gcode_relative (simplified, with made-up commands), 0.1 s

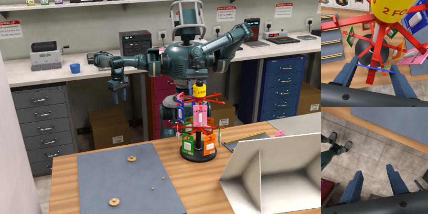R 379 -422 248, -1 1 -100, 70 -72 -1, 46. L 466 -15 298, 53 -5 -84, -11 -99 -1, 62. Base. Camera 1918 -321 907, -90 7 -42, 9 100 -3

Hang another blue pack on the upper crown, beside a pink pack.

T2 G91 G1 X-0.1 Y-7.0 Z1.8 A-0.2 B0.0 C4.0 S60.7
